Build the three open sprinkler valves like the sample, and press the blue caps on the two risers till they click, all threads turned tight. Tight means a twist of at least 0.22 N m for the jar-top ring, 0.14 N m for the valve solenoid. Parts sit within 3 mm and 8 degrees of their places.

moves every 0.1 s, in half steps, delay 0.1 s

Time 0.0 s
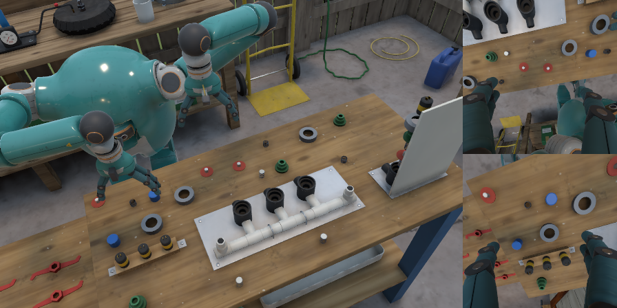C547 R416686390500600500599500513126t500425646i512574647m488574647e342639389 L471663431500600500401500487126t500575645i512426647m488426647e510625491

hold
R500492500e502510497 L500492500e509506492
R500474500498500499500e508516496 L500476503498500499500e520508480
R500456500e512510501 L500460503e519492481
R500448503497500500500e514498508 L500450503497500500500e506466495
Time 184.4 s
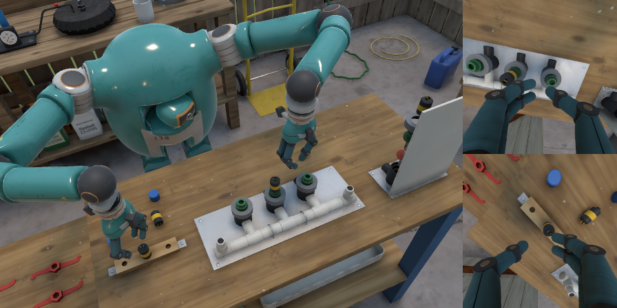C547 R422690352500600500530500596037t500473645i512526646m488526646e353645376 L522679404501600499593500538027t500523646i512479647m488480647e556623469

R482508445 L367498479491602501500t500502500e468498432
R488514465 L368498481489606502500e462500429
R494510485 L368498481489608505500t500499500e456502428
L368500481488610508500
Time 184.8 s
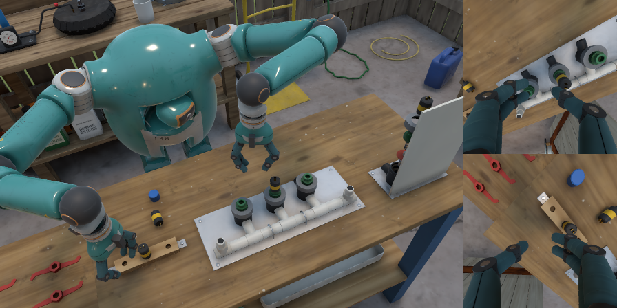C547 R418691342500600501530499595037t500473645i512526646m488526646e353645376 L494678399497600493593500462036t500527646i512474647m488475647e547623453

L370502479491610508500
L371500477492610510500
L368500476493610512500
L371502477496608512500
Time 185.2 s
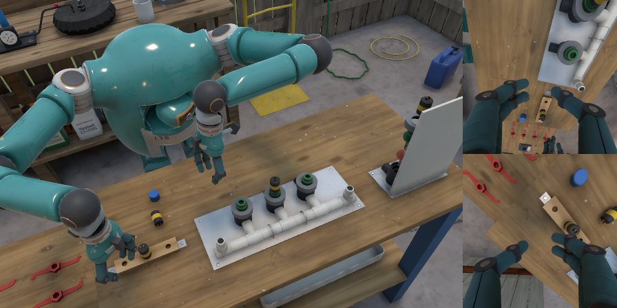C547 R418692342500600500530500595037t500473645i512526646m488526646e353645376 L464678394486599495534500406035t500526646i512474647m488475647e533628435

L376512478498610511500
L383528480500610510500
L401560483500606507500
L425586486498598504500
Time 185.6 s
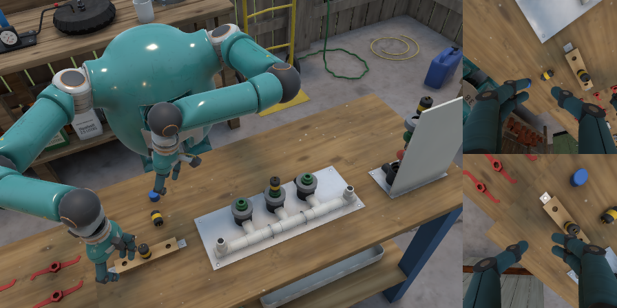C547 R418692342500600500530500595037t500473645i512526646m488526646e353645376 L438683390481598511454501411035t500526646i512474647m488475647e509637421

L453596491497582502500
L473590496497564502500
L489570498497544502500
L496546498498526501500
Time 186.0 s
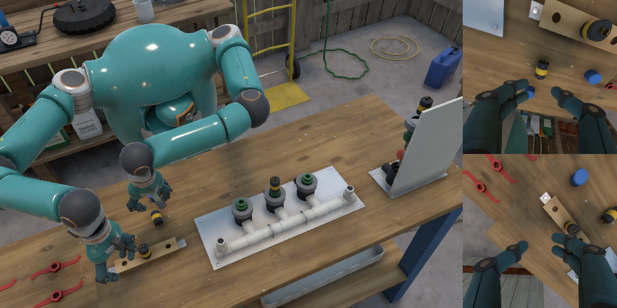C547 R418692342500600500530500595037t500473645i512526646m488526646e353645376 L429703388490598520413501450035t500526646i512474647m488475647e497648417

L499524498498512501500
L500510500
L500502500500500500500
hold
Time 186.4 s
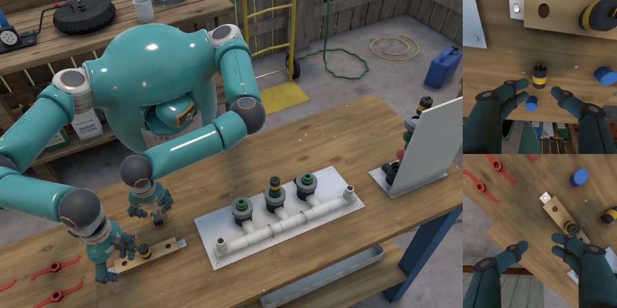C547 R418692342500600500530500595037t500473645i512526646m488526646e353645376 L428707388491598520409500458035t500526646i512474647m488475647e497650417

hold
L504502495t500499500i500501500m500501500
L507508488500502500500
L504520492
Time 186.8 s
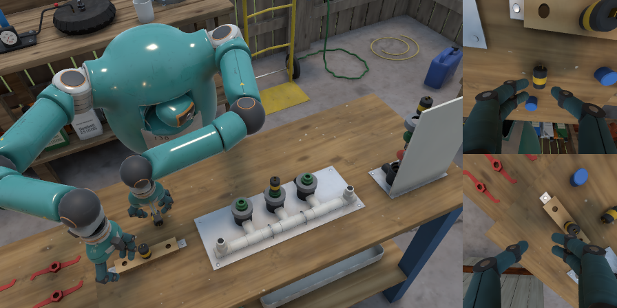C547 R418692342500600500530500595037t500473645i512526646m488526646e353645376 L429708387491598520409500458034t500526646i512475647m488475647e496650417

L501530497
L500532500
L500526500
L500520500
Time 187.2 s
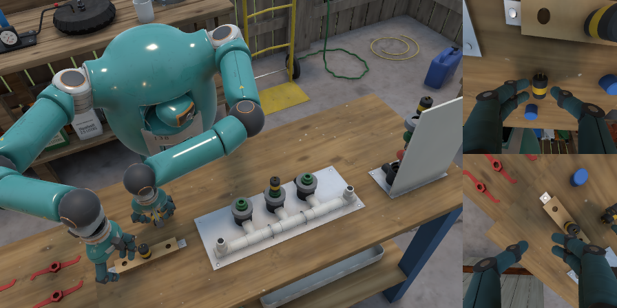C547 R418692342500600500530500595037t500473645i512526646m488526646e353645376 L429714387491598520409500458033t500526646i512475647m488476647e496654417

L500514500
L500508500
hold
hold
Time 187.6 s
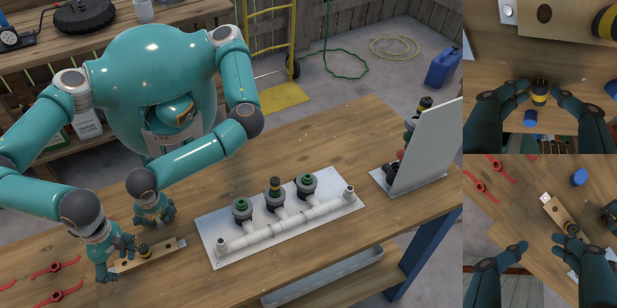C547 R418692342500600500530500595037t500473645i512526646m488526646e353645376 L429716386491598520409500458033t500526646i512475647m488476647e496655417

hold
L500500500t500494500i500506500m500505500
L500502500
Lm500505500
Lt500494500i500506500m500505500
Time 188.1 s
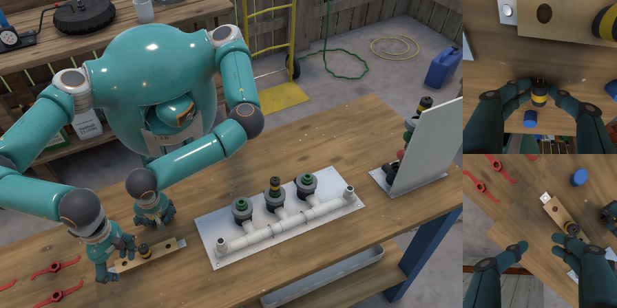C547 R418692342500600500530500595037t500473645i512526646m488526646e353645376 L429717386491598520409500458024t500521646i512480647m488479647e496655417

Lt500498499i500502499m500502499
Lt500493497i500505498m500504498
L500496500t500490496i500508497m500507497
L500490500t500488495m500508497
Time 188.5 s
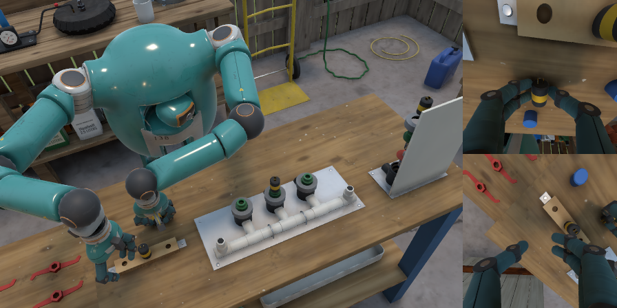C547 R418692342500600500530500595037t500473645i512526646m488526646e353645376 L429716386491598520409500458022t500520645i512481647m488480646e496655417

L500480500t500489496i500508497
L500474500
L500468500m500508498
L500466500
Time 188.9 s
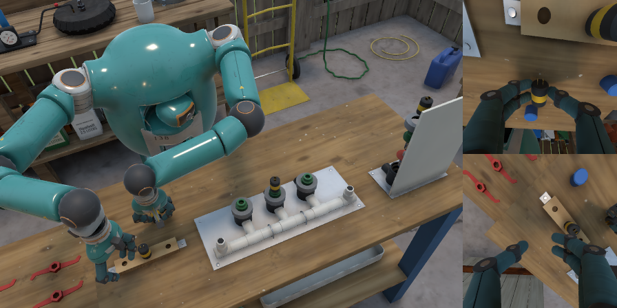C547 R418692342500600500530500595037t500473645i512526646m488526646e353645376 L429711386491598520409500458022t500519645i512481646m488480646e496652417

L500468500
L500474500
L500482500
L500490500
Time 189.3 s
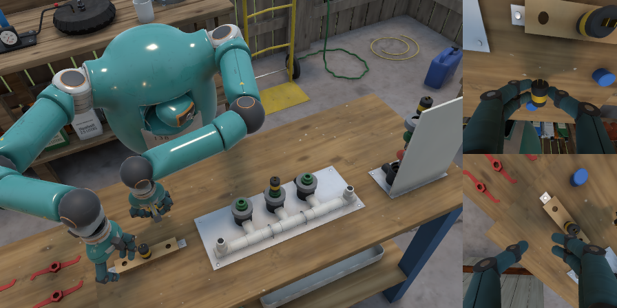C547 R418692342500600500530500595037t500473645i512526646m488526646e353645376 L429706386491598520409500458022t500519645i512481646m488481646e496649417

hold
hold
hold
L500498500500498500500
L503494501500496500500
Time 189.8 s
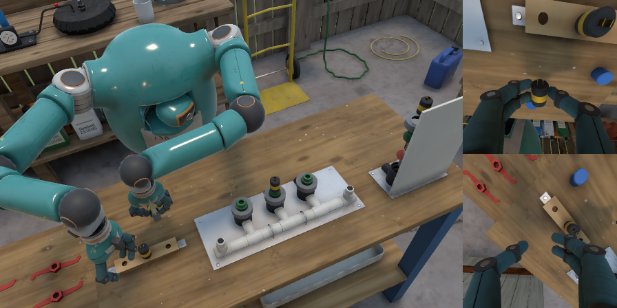C547 R418692342500600500530500595037t500473645i512526646m488526646e353645376 L429705386491598520409500458022t500519645i512481646m488481646e496649417

L507490500500494500500
L514488500497490499500
L523488499493486497500
L530490499490482492500
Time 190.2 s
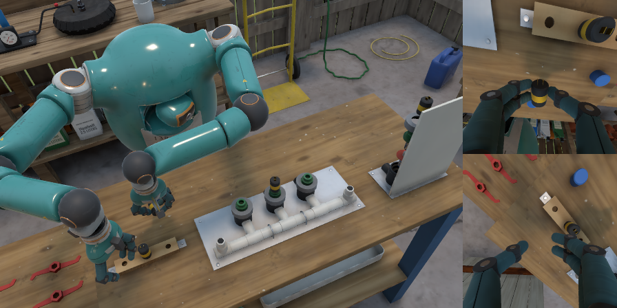C547 R418692342500600500530500595037t500473645i512526646m488526646e353645376 L432703386490598517413500451022t500519645i512481646m488481646e500647418

L539494500480478485500
L544496501467476476500
L548498503458476466500
L551502507449476457500
